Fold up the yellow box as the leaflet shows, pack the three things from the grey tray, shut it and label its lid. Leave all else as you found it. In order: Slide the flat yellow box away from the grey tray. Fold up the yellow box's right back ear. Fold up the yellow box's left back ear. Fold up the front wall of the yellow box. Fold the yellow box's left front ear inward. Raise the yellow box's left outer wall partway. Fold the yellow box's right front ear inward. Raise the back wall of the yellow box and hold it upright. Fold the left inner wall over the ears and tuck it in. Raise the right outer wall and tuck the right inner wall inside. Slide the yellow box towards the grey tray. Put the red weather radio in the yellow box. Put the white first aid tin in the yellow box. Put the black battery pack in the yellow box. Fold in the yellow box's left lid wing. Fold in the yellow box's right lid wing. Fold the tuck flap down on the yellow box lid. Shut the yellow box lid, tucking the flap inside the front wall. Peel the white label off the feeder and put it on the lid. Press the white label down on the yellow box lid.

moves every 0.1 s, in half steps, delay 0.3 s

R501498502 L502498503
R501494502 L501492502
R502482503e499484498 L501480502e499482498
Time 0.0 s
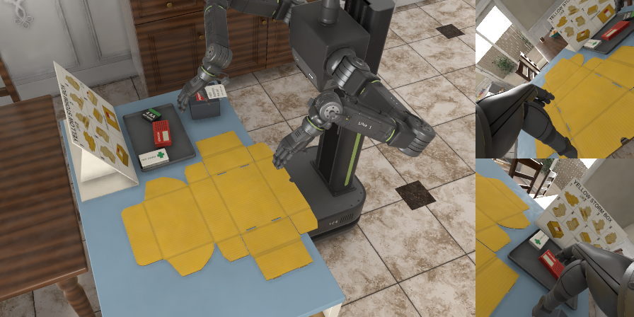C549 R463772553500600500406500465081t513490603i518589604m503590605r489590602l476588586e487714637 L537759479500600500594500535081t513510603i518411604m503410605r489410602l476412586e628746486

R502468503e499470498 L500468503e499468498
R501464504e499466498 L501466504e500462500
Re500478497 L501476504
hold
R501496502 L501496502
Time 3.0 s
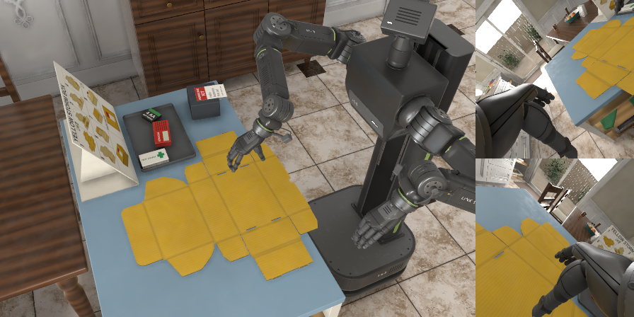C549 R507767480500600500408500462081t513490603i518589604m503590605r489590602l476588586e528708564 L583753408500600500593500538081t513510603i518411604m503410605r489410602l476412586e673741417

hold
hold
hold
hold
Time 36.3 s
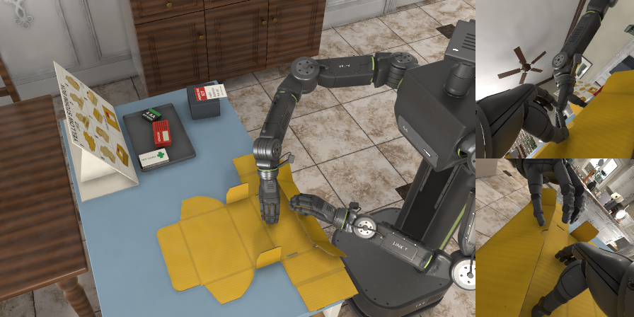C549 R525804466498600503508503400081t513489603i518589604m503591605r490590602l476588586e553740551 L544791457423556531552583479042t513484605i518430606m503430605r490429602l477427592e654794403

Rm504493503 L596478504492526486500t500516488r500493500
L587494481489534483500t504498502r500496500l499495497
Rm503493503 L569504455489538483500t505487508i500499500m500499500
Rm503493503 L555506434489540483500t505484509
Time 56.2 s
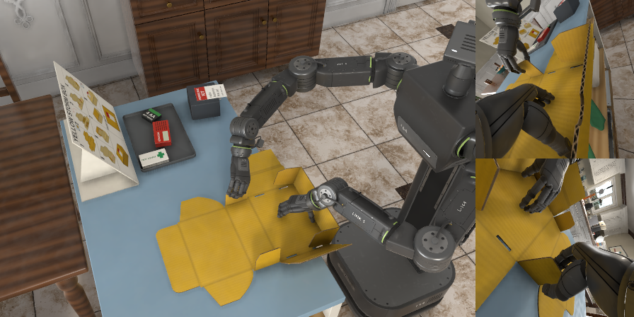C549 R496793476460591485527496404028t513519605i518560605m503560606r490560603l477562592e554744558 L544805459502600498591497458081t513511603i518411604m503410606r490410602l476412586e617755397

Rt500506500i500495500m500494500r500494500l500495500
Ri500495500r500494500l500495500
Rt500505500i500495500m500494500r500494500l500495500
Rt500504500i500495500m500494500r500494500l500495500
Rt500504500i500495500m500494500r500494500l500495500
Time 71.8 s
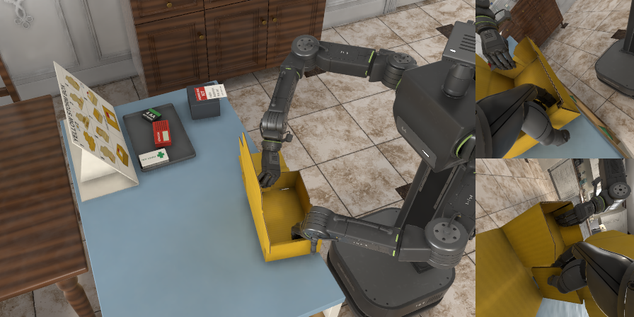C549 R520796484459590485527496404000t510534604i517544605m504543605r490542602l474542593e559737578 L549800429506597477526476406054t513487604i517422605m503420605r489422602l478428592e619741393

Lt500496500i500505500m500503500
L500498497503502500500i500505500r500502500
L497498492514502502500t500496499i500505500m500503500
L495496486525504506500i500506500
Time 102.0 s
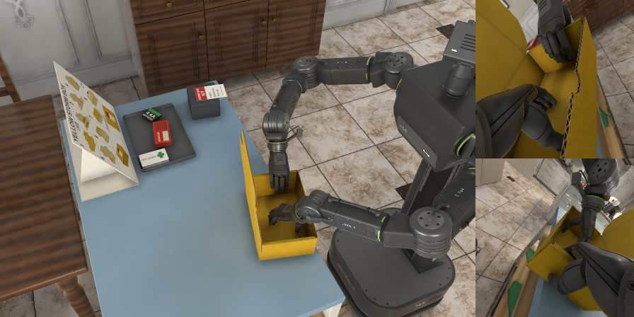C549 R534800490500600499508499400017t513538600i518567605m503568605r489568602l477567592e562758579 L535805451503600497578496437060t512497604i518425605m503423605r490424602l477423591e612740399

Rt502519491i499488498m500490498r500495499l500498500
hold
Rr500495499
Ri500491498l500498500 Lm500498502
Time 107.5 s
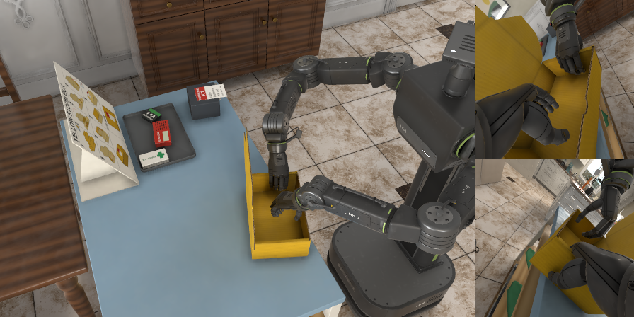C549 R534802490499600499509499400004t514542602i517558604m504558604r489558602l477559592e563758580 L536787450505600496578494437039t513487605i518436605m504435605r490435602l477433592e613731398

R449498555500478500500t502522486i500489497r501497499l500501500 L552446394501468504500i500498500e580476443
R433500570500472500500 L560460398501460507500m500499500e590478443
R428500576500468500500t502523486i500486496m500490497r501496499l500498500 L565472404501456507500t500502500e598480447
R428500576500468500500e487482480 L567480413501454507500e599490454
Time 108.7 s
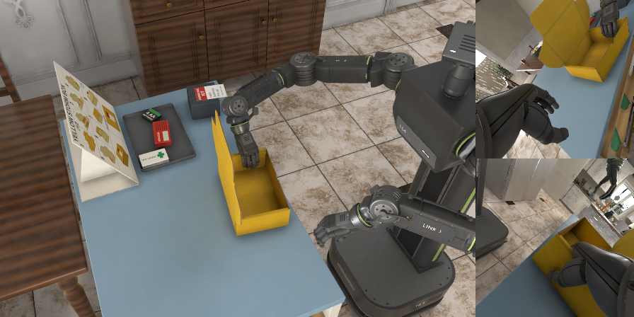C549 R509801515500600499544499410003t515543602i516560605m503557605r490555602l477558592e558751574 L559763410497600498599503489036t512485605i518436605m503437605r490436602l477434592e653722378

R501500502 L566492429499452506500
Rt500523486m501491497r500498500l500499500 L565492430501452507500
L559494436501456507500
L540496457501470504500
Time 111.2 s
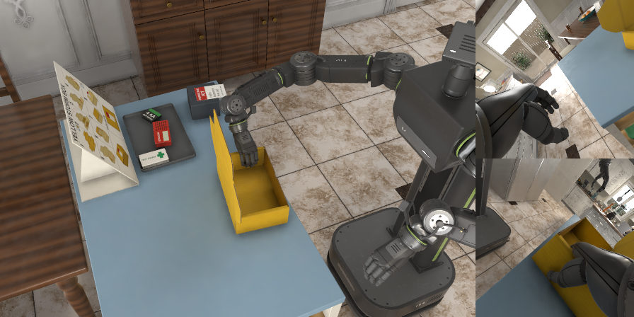C549 R509801516500600500545500411007t516541603i517562605m503559605r489556602l476558592e558750574 L581760387490599496590510543036t512485605i518436605m503437605r490436602l477434592e678730376

R505496496t498472501i500514500m500514500r500514500l500513500e496490495
R504496495t498470501i500517500m500517500r500517500l500516499e499490496
R502496496t499475501i500515500m500518500r500515500l500515496e498488494
R500464497t499483500m500512500r500512500e495466496
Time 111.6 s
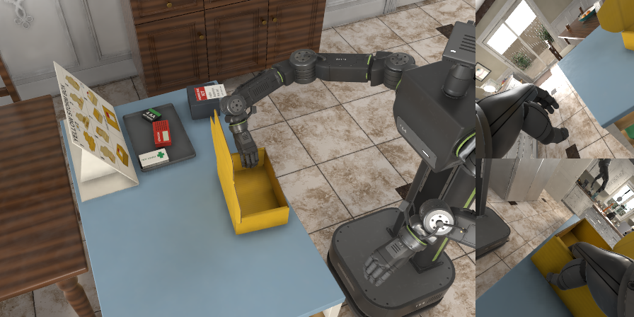C549 R509800515500600500545500411017t515536603i517567605m503564605r489562602l476563592e558747573 L581760387490599496590510543036t512485605i518436605m503437605r490436602l477434592e678730376

R503420500i500504500m500505500r500505500l500504499e495442504
R502388506500510500500i501500500m500499500r501500500e503434518 Le496494501
R501382512500524500500t500498500i500498501m500497500r500498500e513438533
R499400518500536500500i500497500m500496500
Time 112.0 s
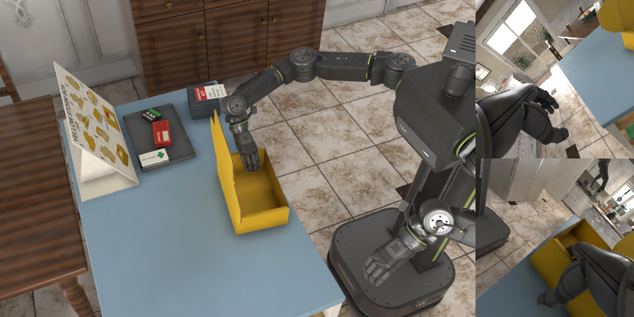C549 R509799514500600500546500411071t513502605i517587605m503584605r489581602l476581589e557745573 L581760387490599496590510543036t512485605i518436605m503437605r490436602l477434592e678730376

R497424522500544500500i500496500
R497446522499548498500i500499500
R496464521499548498500i500499499
R497474522499548498500i500501499
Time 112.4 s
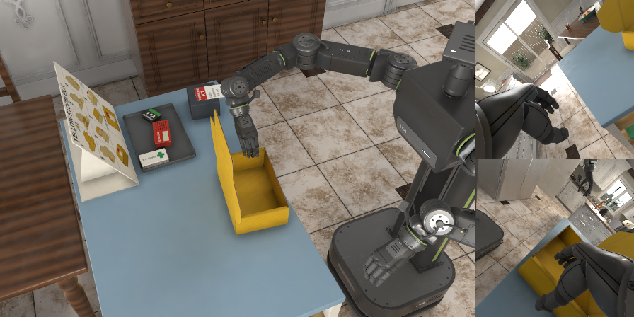C549 R509780515499600500536500407073t512498605i517585606m503582605r490581602l476582589e559734578 L581760387490599496590510543036t512485605i518436605m503437605r490436602l477434592e679730376

R497480525500548500500i500501498
R498484530498548501500
R494486532498548501500
R494490535498548501500
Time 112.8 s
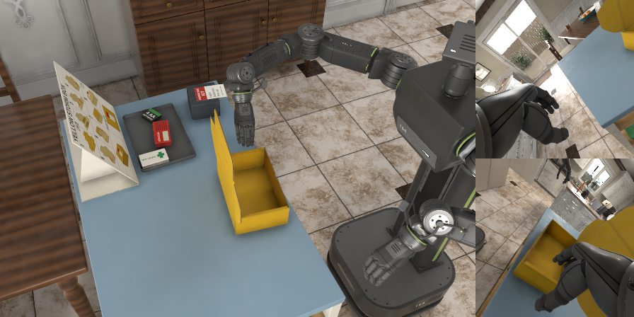C549 R508773519500600500508500400069t512498605i517578607m503581605r489581602l476582589e563730586 L581760387490599496590510543036t512485605i518436605m503437605r490436602l477434592e679730376

R495490536498548501500
R495492539498548501500
R495494542498548501500
R494496545497548500500
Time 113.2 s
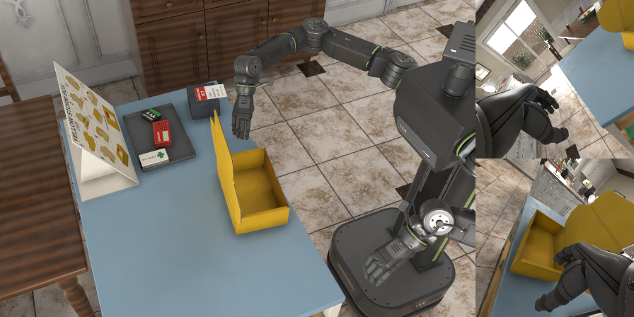C549 R507771524499600500479499402070t512498605i517580605m503581605r489581602l476582589e567729594 L581760387490599496590510543036t512485605i518436605m503437605r490436602l477434592e678730376

R492498549497548502500
R492498552497548502500
R493500553497548502500
R496500541498538501500
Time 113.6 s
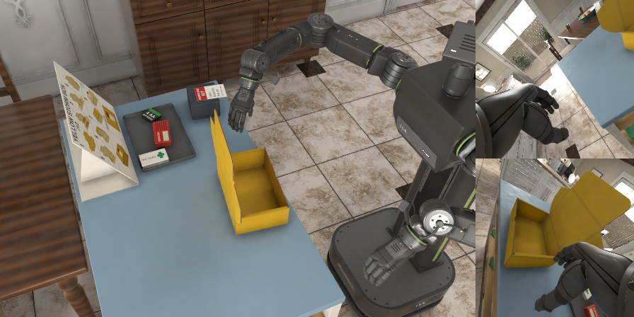C549 R505770531499600499452498412070t512498605i517581605m503581605r489581602l476582589e572729600 L581760387490599496590510543036t512485605i518436605m503437605r490436602l477434592e678730376

hold
hold
hold
R501498502500500500500
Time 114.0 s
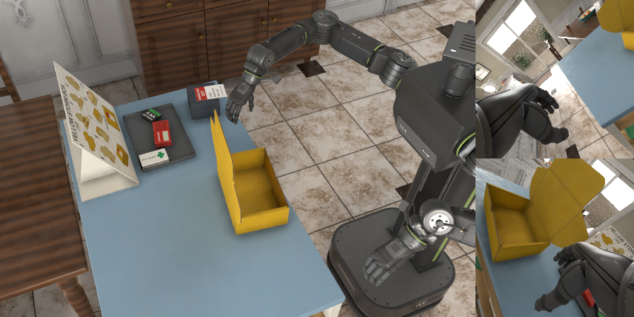C549 R504770539497600497430496428070t512498605i517581605m503581605r489581602l476582589e577730606 L581760387490599496590510543036t512485605i518436605m503437605r490436602l477434592e678730376

hold
B500499500
B502494502
B506484505
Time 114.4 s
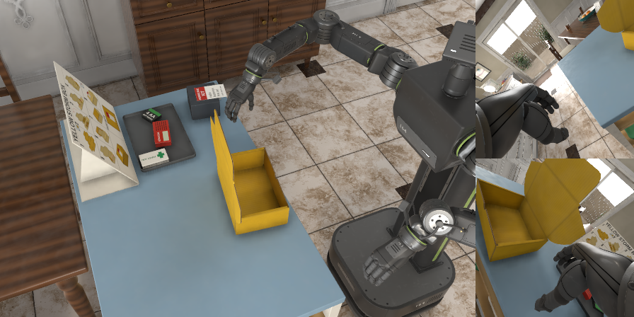C549 R503770540497600498428496431070t512498605i517581605m503581605r489581602l476582589e578730606 L581760387490599496590510543036t512485605i518436605m503437605r490436602l477434592e678730376

B510473509
B513464512
B516456515
B519448517
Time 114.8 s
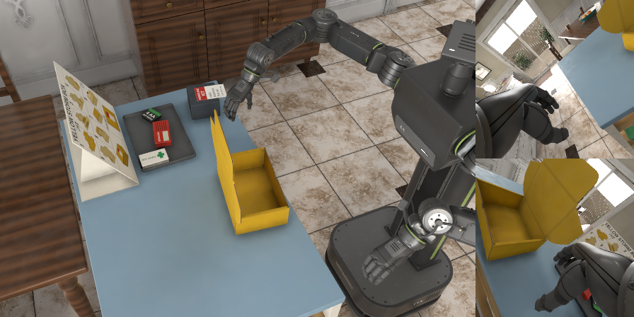C549 R501769541497600498428496430070t512498605i517581605m503581605r489581602l476582589e575730608 L580760388490599496589511544036t512485605i518436605m503437605r490436602l477434592e677730378

R503498500 B521442519
B522437520
B524435521
B525433522
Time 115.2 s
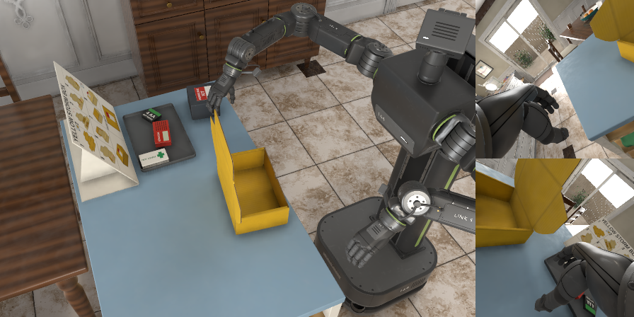C549 R486770550497600497432496427070t512498605i517581605m503581605r489581602l476582589e559730618 L571760401490599496587510548036t512485605i518436605m503437605r490436602l477434592e670730393

B524434522
B523436521
B522440519
B520445518
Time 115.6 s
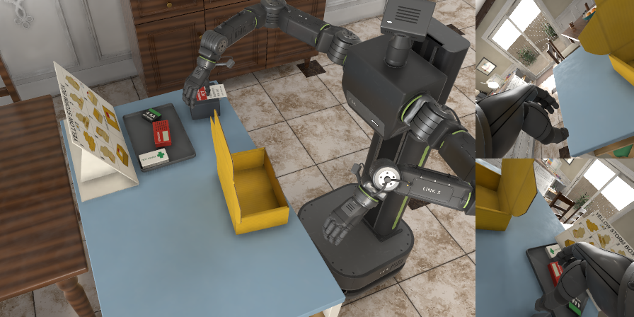C549 R464770561497600497436496423070t512498605i517581605m503581605r489581602l476582589e534730633 L559760417491599495584510553036t512485605i518436605m503437605r490436602l477434592e658730415

L503500498 B517452516
B514461513
B511470510
B508479507
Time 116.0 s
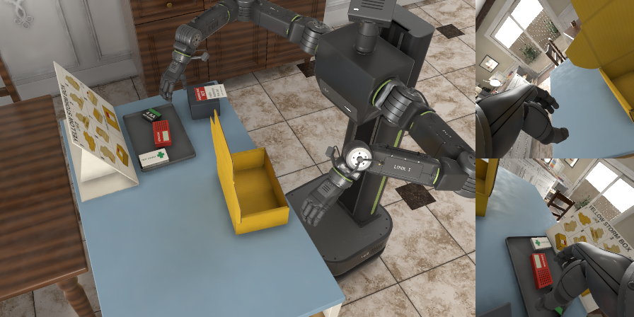C549 R444770569498600497441496420070t512498605i517581605m503581605r489581602l476582589e509730645 L547760431491599494581510558036t512485605i518436605m503437605r490436602l477434592e646730435

B504489504
hold
hold
hold
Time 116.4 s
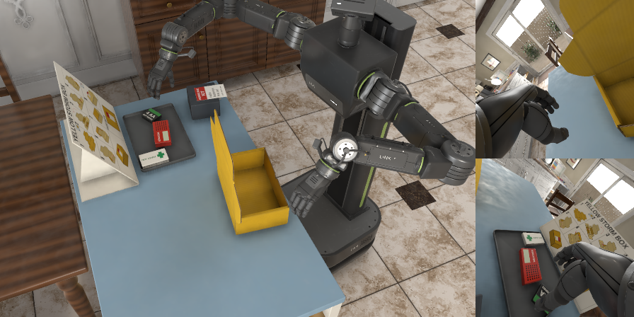C549 R435770572498600497443496418070t512498605i517581605m503581605r489581602l476582589e495730651 L541760437491599494579510560036t512485605i518436605m503437605r490436602l477434592e639730445

hold
hold
R500504490498516501500i500498500r500499500l501499500
R503508475498532501500t500506501i500495501m500498500l501498501
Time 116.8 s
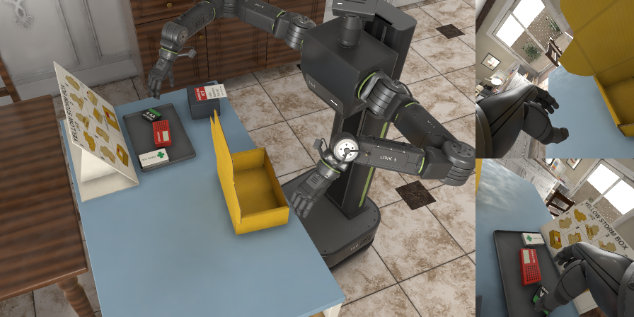C549 R435770572498600497443496418070t512498605i517581605m503581605r489581602l476582589e495730651 L541760437491599494579511560036t512485605i518436605m503437605r490436602l477434592e639730446

R505510464498544501500t500502500i500499500r500499500l500501500
R505512461498546501500t500506501i500497501l500499500
R501514462500546503500t500499499i500502500
R501514462500548503500
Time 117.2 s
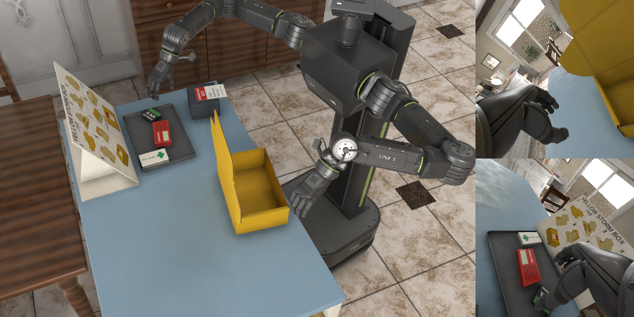C549 R435771570497600497434496425066t512500605i517578605m503580605r489580602l477581589e494730651 L541760437491599494579510560036t512485605i518436605m503437605r490436602l477434592e639730445

R501516462497548502500t500497499
R501518462497548502500
R498524461498548501500
R495530461500546503500e472494438
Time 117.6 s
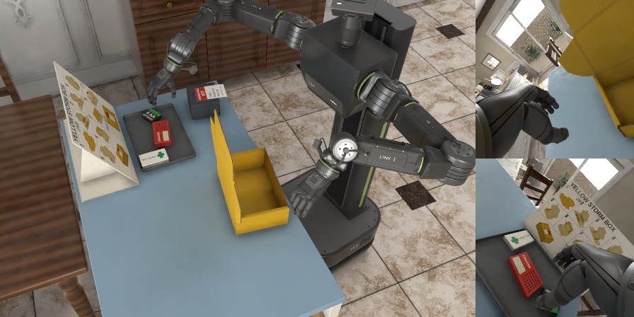C549 R435773563496600498416495446066t512501604i517579606m503579605r489580602l477577591e491729645 L541760437491599494579510560036t512485605i518436605m503437605r490436602l477434592e639730445

R482552463500540503500
R472570471498530501500
R475560481498518501500
hold
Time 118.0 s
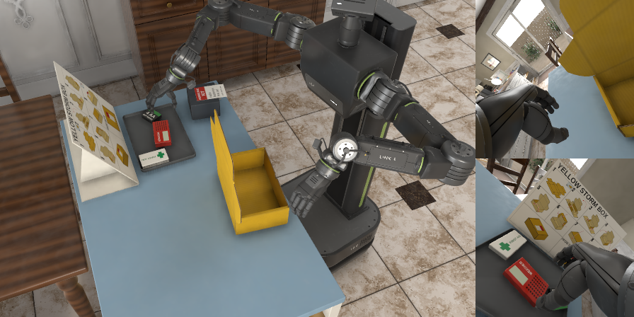C549 R434778556494600498404494471067t512500604i517579606m503579605r489580602l478577591e486729637 L541760437491599494579510560036t512485605i518436605m503437605r490436602l477434592e639730445

hold
hold
hold
R501500502
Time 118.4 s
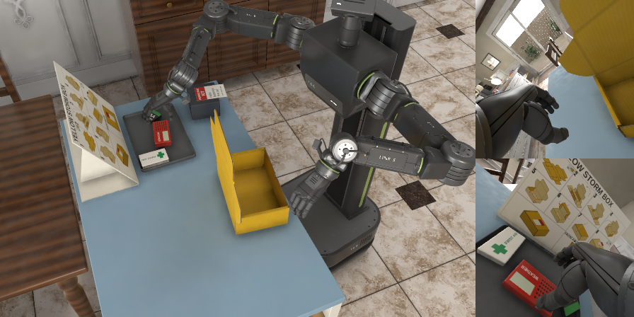C549 R430787553494600498402493481067t512500604i517579606m503579605r489580602l478577591e483731629 L541760437491599494579510560036t512485605i518436605m503437605r490436602l477434592e639730445

hold
hold
hold
hold
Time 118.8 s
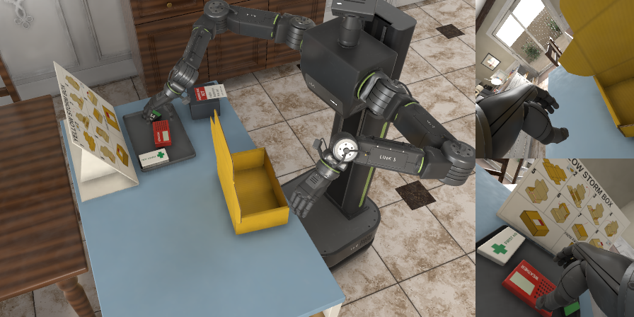C549 R430787553493600498402493481067t512500604i517579606m503579605r489580602l478577591e483731629 L541760437491599494579510560036t512485605i518436605m503437605r490436602l477434592e639730445

R500534500
R500564497
R500576497
R502560499500500500500e496522485
R501546502e496514488
R501538502
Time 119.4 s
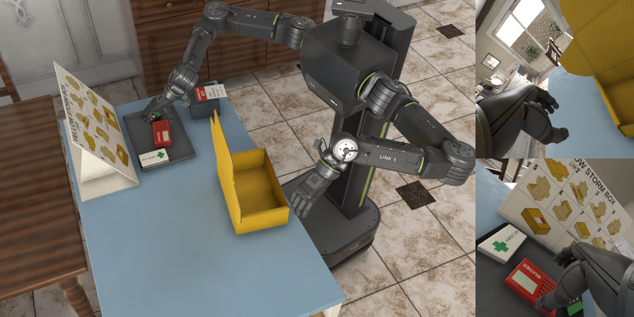C549 R430791552493600498402493481067t512500604i517579606m503579605r489580602l478577591e483733628 L541760437491599494579510560036t512485605i518436605m503437605r490436602l477434592e639730445

R501526502
hold
hold
hold
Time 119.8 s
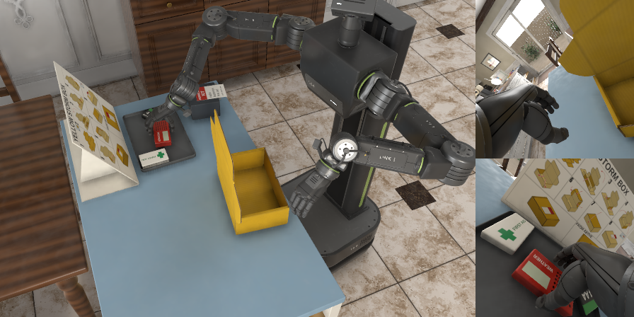C549 R430801552494600498402493481067t512500604i517579606m503579605r489580602l478577591e482736626 L541760437491599494579510560036t512485605i518436605m503437605r490436602l477434592e639730445

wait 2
Rt500504500i500498500m500497500r500497500l499497501
Rt500506500i500496500m500495500r500495500l499495501
Rt500506500m500495500r500495500l499495501
Rt500506500i500496500m500495500r500495500l500498499
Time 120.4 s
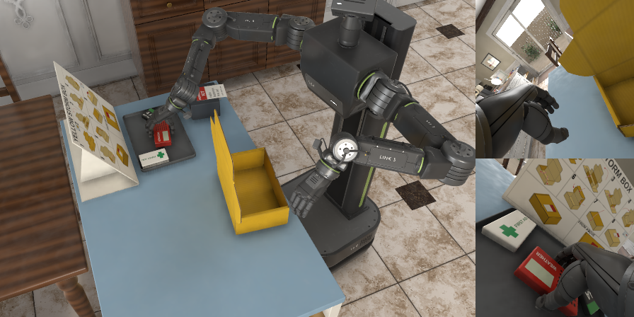C549 R430803552493600498402493481067t512500604i517579606m503579605r489580602l478577591e482737625 L541760437491599494579510560036t512485605i518436605m503437605r490436602l477434592e639730445

Rt500501500i500496500m500495500r500495500l500505499
Ri500496500m500495500r500495500
Ri500496500m500501500r501500500
Ri500496500m500501500r500501500
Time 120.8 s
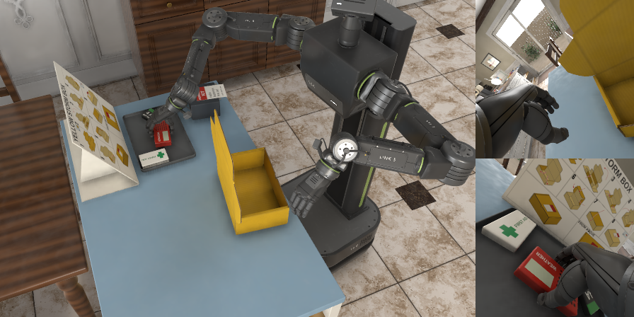C549 R430803552493600498402493481057t512505604i517575605m503574605r489574602l477571593e482737625 L541760437491599494579510560036t512485605i518436605m503437605r490436602l477434592e639730445

Rt500503501i501500500m500499500r500499500
Rt500512500i500496500m500496499r500499500
Rt501521499i500491500m500494499r500498500l499500500
Rt501526497i500488499m500493499r500497500
R501496502t501524497i500488499r500496500
R501484502m500492499
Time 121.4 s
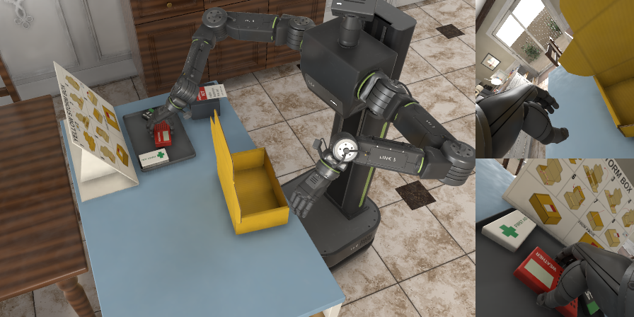C549 R430803552493600498402493481054t513505605i518572605m503572605r490572602l477574592e482737625 L541760437491599494579510560036t512485605i518436605m503437605r490436602l477434592e639730445

R501466502
R503432500
R503406500
R503420500
R501454502
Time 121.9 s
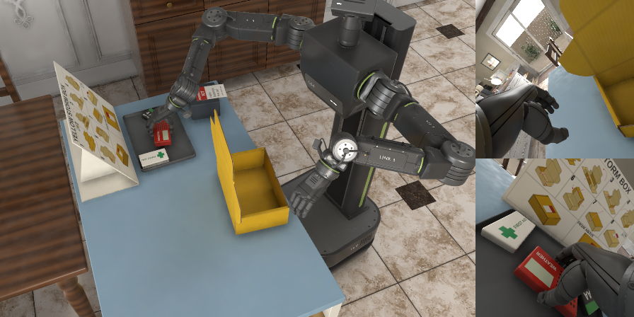C549 R430801552494600498402493481053t513506605i518571605m503572605r489572602l477573592e482737626 L541760437491599494579510560036t512485605i518436605m503437605r490436602l477434592e639730445

hold
hold
hold
hold
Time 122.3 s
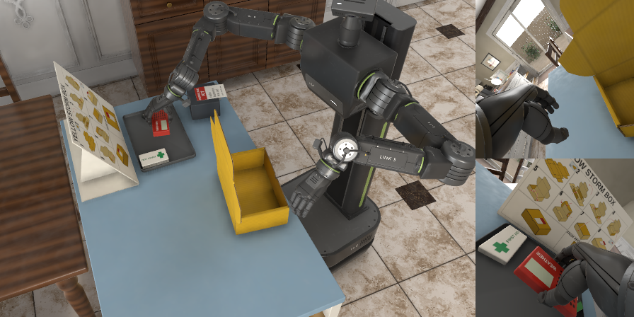C549 R430789552493600498402493481053t513506605i518571605m503572605r489572602l477573592e483732628 L541760437491599494579510560036t512485605i518436605m503437605r490436602l477434592e639730446

R528464501e505478509
R558434500
R592426495
R614442487e509456508
